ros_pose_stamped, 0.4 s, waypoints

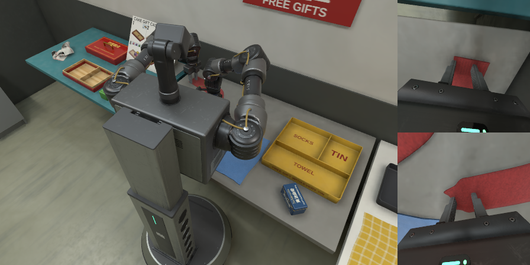R 474 56 14, 1 0 -100, 94 35 1, 36. L 677 302 14, 1 0 -100, 97 -25 1, 36. Base. Camera -448 -405 979, 57 35 -74, 49 -87 -4
right_pose: {position: {x: 0.4742, y: 0.0560, z: 0.0140}, orientation: {x: 0.569, y: 0.822, z: 0.003, w: 0.005}}
right_gripper: {position: 0.0357}
left_pose: {position: {x: 0.6768, y: 0.3025, z: 0.0140}, orientation: {x: 0.791, y: 0.612, z: 0.004, w: 0.002}}
left_gripper: {position: 0.0358}
base: {forward: 0.0000, left: 0.0000, turn_left: 0.000}

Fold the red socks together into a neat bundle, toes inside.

right_pose: {position: {x: 0.4814, y: 0.0587, z: 0.0108}, orientation: {x: 0.569, y: 0.822, z: -0.002, w: 0.000}}
right_gripper: {position: 0.0257}
left_pose: {position: {x: 0.6847, y: 0.3008, z: 0.0108}, orientation: {x: 0.791, y: 0.612, z: 0.002, w: -0.002}}
left_gripper: {position: 0.0258}
